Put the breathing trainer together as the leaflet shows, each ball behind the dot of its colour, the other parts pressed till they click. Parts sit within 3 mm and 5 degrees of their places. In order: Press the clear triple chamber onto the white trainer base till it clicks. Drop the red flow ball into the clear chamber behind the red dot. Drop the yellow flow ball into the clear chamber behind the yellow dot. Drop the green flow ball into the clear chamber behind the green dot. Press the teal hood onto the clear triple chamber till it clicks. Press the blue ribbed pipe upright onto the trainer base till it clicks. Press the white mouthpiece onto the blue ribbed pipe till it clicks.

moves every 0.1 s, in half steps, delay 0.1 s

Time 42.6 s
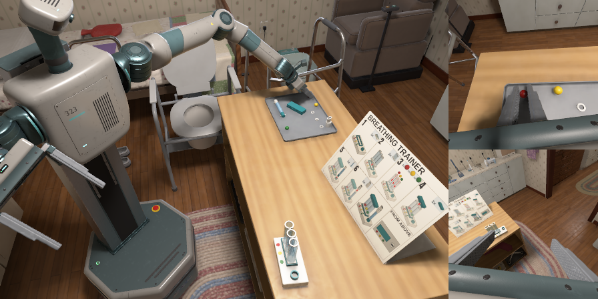C544 R419633346575562476451528418128e319635310 L593750598561577520530500405018e485647589

L502460500
L500462502
L500474500
L502488502
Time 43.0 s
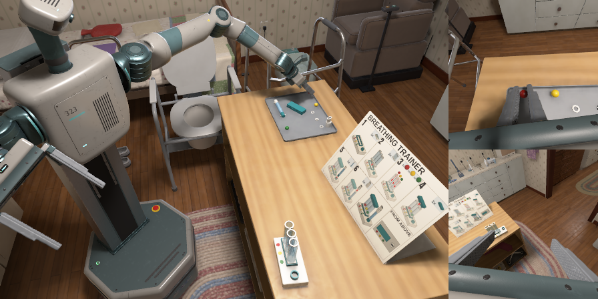C544 R419633346575562476451528418128e319635310 L592743598561577520530500405018e481645592

hold
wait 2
L502504500
L502502500
L500494498
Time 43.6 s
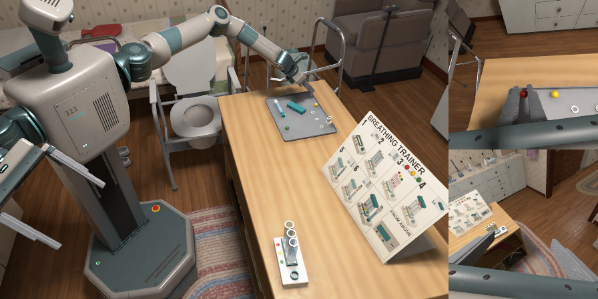C544 R419633346575562476451528418128e319635310 L592742598561577519530500405018e481645593

L499482492
L494474467500504500500
L485470438500508500500
L477476405500514500500
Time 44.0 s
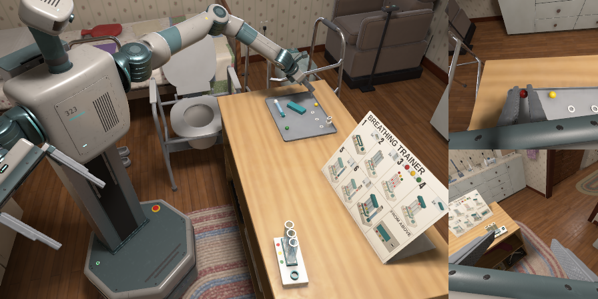C544 R419633346575562476451528418128e319635310 L592738595561577519529500404018e478643595

L469480382500518500500
L467484369500520500500
L465486365500520500500e492500503
L466488363498520502500e500504498
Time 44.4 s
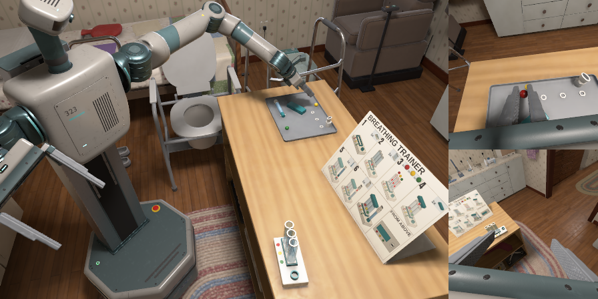C544 R419633346575562476451528418128e319635310 L586734574563576513519501402018e476642596

L465488365498520502500e505504495
L465488365498520502500e511502491
L465488365500520500500e518504486
L466488363500520500500
